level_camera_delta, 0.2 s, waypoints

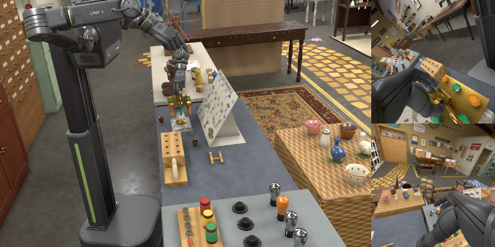R -56 338 1224, 28 87 39, 81 0 -58, 53, tips 12 -5 104, 12 84 105, 5 37 62, -8 34 55, -18 33 50. L -92 740 1807, 0 100 0, 18 0 98, 39, tips 13 -13 104, 20 -65 105, 5 -64 105, -8 -33 56, -18 -33 50. Base. Camera 961, -3 46 89, 100 7 0

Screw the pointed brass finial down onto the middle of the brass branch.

R500500499500500500501t499499500i499499500m500500499l500500499 L501500500500500500529t500514500i500485500m500484500r500500499l500499499 B500500500
